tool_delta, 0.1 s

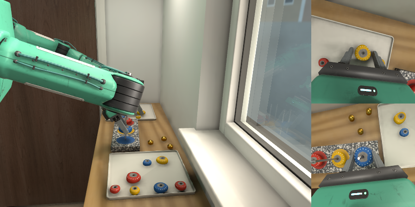R -119 434 1008, 48 87 9, 17 0 -99, 54. L -75 490 1402, 50 86 9, 18 -1 -98, 61. Base. Camera 516, 1 30 95, 100 -2 0

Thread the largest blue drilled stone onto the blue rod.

R486500524500500500490 L499500503 B500500500
